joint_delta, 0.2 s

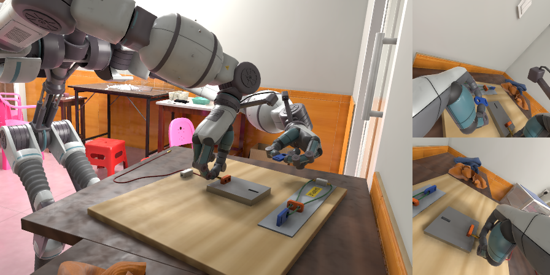R joints 140 10 -116 83 91 -103 157, 795 -14 806, 3 -1 -100, 2 -100 1, 0, tips 24 50 134, 28 65 136, 9 55 78. L joints 97 47 -64 82 128 -34 15, 896 118 846, -14 -92 -37, -99 14 0, 8, tips 25 -37 133, 27 -74 135, 9 -56 78. Torso joints 270. Base. Camera 1256 -577 1078, -63 74 -24, 75 66 6

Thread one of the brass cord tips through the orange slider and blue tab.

R499499500494498500496501t501506497i501494496m500500500 L500500500500500500500492t501494498i501506498m500500500 B500500500
